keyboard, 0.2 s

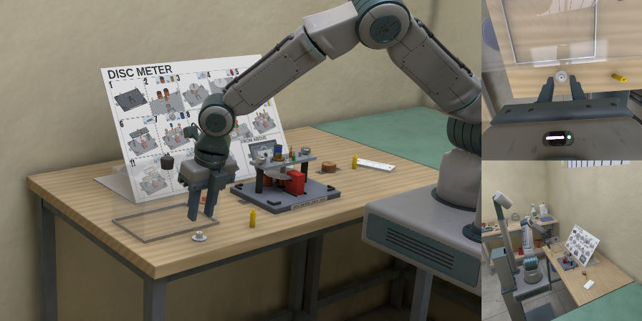R -53 570 1388, -12 98 16, 78 0 63, 31. Base. Camera 631, 2 31 95, 100 -5 0

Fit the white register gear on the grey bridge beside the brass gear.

> a1 f14 s1
